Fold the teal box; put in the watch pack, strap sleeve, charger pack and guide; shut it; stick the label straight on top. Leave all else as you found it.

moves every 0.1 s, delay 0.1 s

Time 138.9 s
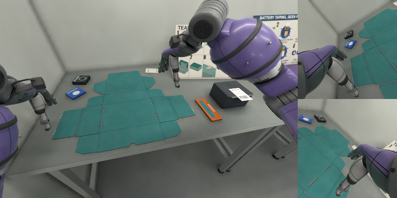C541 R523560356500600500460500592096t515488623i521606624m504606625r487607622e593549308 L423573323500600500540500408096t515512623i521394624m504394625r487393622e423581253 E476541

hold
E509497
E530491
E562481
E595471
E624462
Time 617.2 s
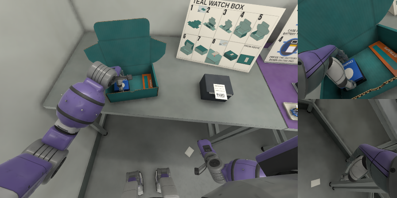C560 R579692278525597502491500600014t515526625i515567626m506543574r490540566e606582236 L470624347508600503515502401065t515494624i524415626m506414625r490457556e429595260 E494560

hold
L500500500
L500501500
L500502499
L500502499
L500502500
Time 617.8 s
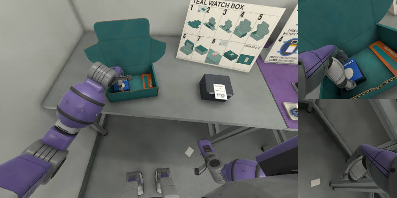C560 R579692278525597502491501600014t515526625i515567626m506543574r490540566e606582236 L470624347508600503515502401065t515494624i524415626m506414625r490457556e429595260 E494560

L500502500500501500500
L500502500
L500502500
hold
L501502500
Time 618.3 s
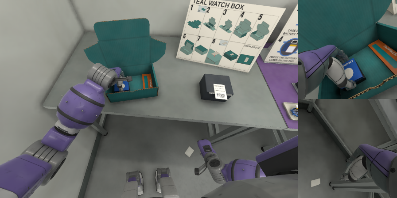C560 R579692278525597502491501600014t515526625i515567626m506543574r490540566e606582236 L470625347508600503514502401065t515494624i524415626m506414625r490457556e429595259 E494560

L500502500501500499500
L500502500
L500500500500500500500
hold
hold
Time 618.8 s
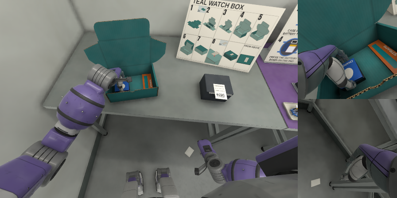C560 R579692278526597502491501600014t515526625i515567626m506543574r490540566e606582236 L470626347508600504514503401065t515494624i524415626m506414625r490457556e429595259 E494560

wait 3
Lt500490500i500505500m500505500
Lt500499500i500501500m500501500
Lt500501500i500499500m500499500
Lt500501500i500498500m500498500
Lt500502500i500498500m500498500
Lt500502500i500497500m500497500
Lt500507500i500492500m500492500r500501503
Lt500507500i500491500m500491500r500501505
Lr500501505
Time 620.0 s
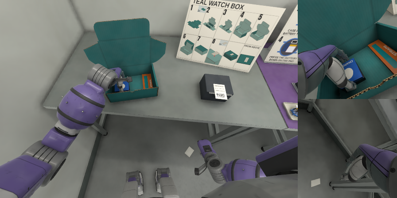C560 R579692278525597502491501600014t515526625i515567626m506543574r490540566e606582236 L470626347508600504514503401078t515501624i524407626m507407625r490457558e429595259 E494560

Lr500501505
Lr500501504
Lt500499500r500502504
hold
hold
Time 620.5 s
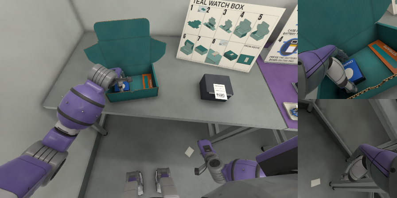C560 R579692278525597502491501600014t515526625i515567626m506543574r490540566e606582236 L470626347508600504514503401086t515504624i524403626m507403625r490459564e429595259 E494560

L500494500r500500501
L500480500
L500471499
L501469498
L501471496
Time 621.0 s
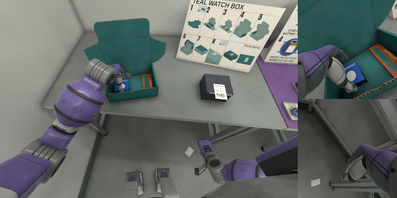C560 R579692278525597502491500600014t515526625i515567626m506543574r490540566e606582236 L470617347508600504514503401085t515503624i524403626m507403625r490460566e429594262 E494560

L501471496
L495475494
L484485490499501501500
L475493488499501502500
L471496487499501502500
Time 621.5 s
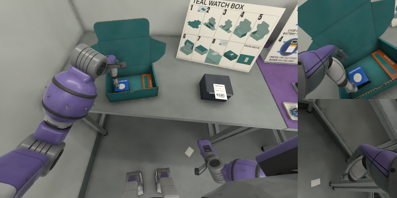C560 R579692278525597502491501600014t515526625i515567626m506543574r490540566e606582236 L466605343507600504513503401085t515503624i524403626m507403625r490460566e424592262 E494560

L471497488
L472496488499501501500
L472496487499501502500
L471497486499501502500
L472498487499501502500e477490484
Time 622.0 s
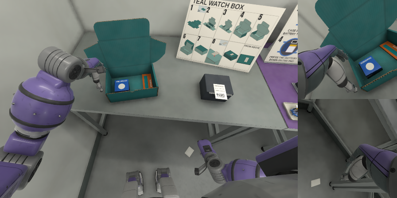C560 R579692278525597502491500600014t515526625i515567626m506543574r490540566e606582236 L452603337505600503512502401085t515503624i524403626m507403625r490460566e415590255 E494560

L472497487499501502500
L472497487499501502500
L473497487
L473497487499501501500
L473497487499501502500
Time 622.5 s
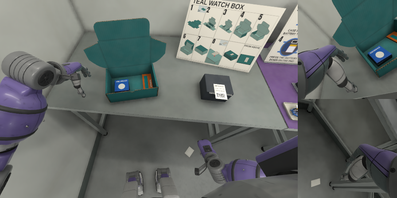C560 R579692278525597502491500600014t515526625i515567626m506543574r490540566e606582236 L435601330502600501509501400085t515503624i524403626m507403625r490460566e402583243 E494560

L478497490
L490499495499500501500
hold
hold
hold
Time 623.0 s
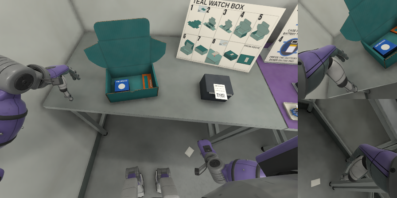C560 R579692278525597502491500600014t515526625i515567626m506543574r490540566e606582236 L428600326500600500509500400085t515503624i524403626m507403625r490460566e398581240 E494560

B499499501
B495497505
B489492512
L501499499 B483488519
B477483525
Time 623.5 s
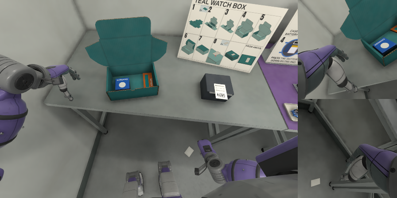C560 R580692278526597502491501600014t515526625i515567626m506543574r490540566e606581236 L428601326500600500509500400085t515503624i524403626m507403625r490460566e398580241 E494560

B471479530
B466475535
B462472541
B459469546
B454465550
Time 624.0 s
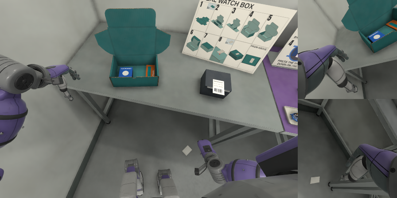C560 R580692278526597502491501600014t515526625i515567626m506543574r490540566e605582236 L428601326500600500509500400085t515503624i524403626m507403625r490460566e397581244 E494560

B451462553
B450461555
B448460558
B447459559
B448460558
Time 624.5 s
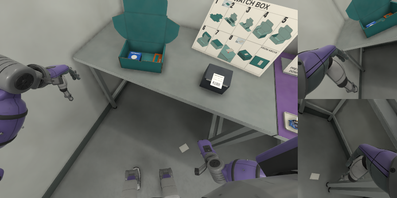C560 R579692278526597502491500600014t515526625i515567626m506543574r490540566e606582236 L428600326500600500509500400085t515503624i524403626m507403625r490460566e398581240 E494560

B448460557
B448460557
B449461555
B452464552
B455466549
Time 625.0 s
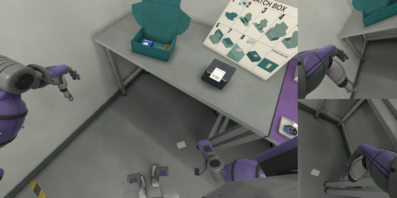C560 R579692278525597502491500600014t515526625i515567626m506543574r490540566e606582236 L428600326500600500509500400085t515503624i524403626m507403625r490460566e398581240 E494560

B459469545
B464472540
B468476535
B473480529
B478484524
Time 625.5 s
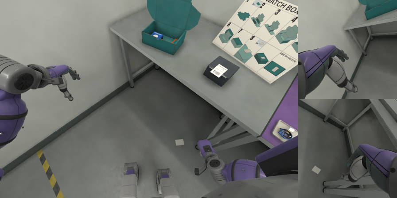C560 R579692278525597502491500600014t515526625i515567626m506543574r490540566e606582236 L428600326500600500509500400085t515503624i524403626m507403625r490460566e398581240 E494560

B484489518
B490493511
hold
hold
hold
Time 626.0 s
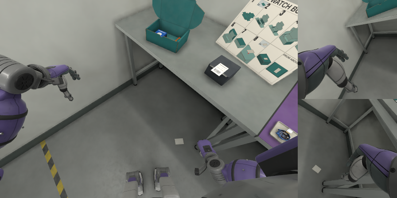C560 R579692278525597502491500600014t515526625i515567626m506543574r490540566e606582236 L428600326500600500509500400085t515503624i524403626m507403625r490460566e398581240 E494560

hold
hold
hold
R500503498 L500504500
R500508497499500500500e498508492 L500510500499500500500e499507500
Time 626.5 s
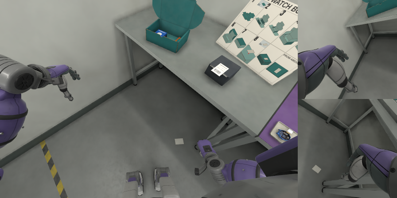C560 R579693278526597502491500600014t515526625i515567626m506543574r490540566e606582236 L428601326500600500509500400085t515503624i524403626m507403625r490460566e398581240 E494560

R500513496e498513489 L500516499e497514502
R500517496499500500500e499518491 L500519498499500500500e496519502
R500520499e498521493 L500520499e496521502
R500524500e495524492 L500523501e497523501
R500527500e494526492 L500527501e498524500
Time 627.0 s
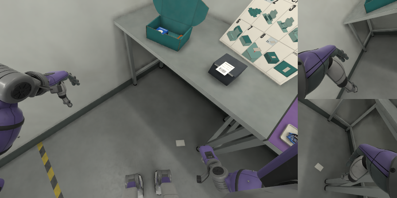C560 R580692269526597500491503600014t515526625i515567626m506543574r490540566e605580225 L429602319499600498509498400085t515503624i524403626m507403625r490460566e398579234 E494560

R500524501e495524494 L500523500e498523500
R500521501e497522495 L500522500e498522501
R500520501e498521495 L500520500e498521502
R500518501e498520495 L500517500e497520502
R499519501e498520495 L500518500e498520502
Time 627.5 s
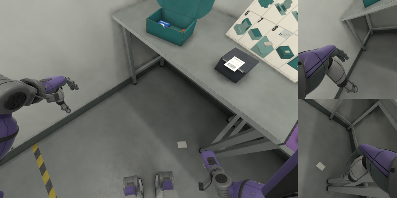C560 R581691263526597500491502600014t515526625i515567626m506543574r490540566e603580215 L429600313499600498509498400085t515503624i524403626m507403625r490460566e397579228 E494560

R500521501e496522495 L500521500e498521501
R500520502e497521496 L500519501e498520501
R500520501e496521496 L500520501e499520500
R500520501501500500500e496520496 L500520500e499520500
R500518501e497519495 L500518500e499519500
